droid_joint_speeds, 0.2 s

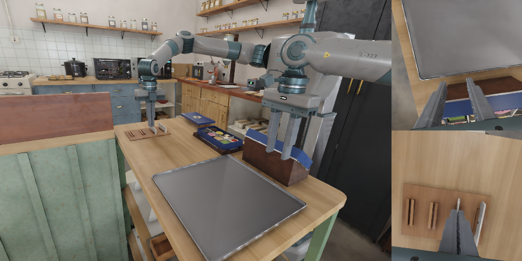R joints 101 32 -122 78 106 -66 128, 706 -261 41, 0 0 -100, -100 -5 0, 2. L joints 79 57 -77 122 87 -97 66, 508 299 113, 0 0 -100, 4 -100 0, 39. Torso joints 681. Base. Camera 950 603 345, -47 -81 -35, -87 48 5

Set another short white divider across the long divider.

[0.15, 0.04, 0.05, 0.09, 0.03, -0.13, -0.01, 1.00, 0.00, 0.00, 0.00, 0.00, 0.00, 0.00, 0.00, 0.69, 0.000, 0.000, 0.000, 0.00]
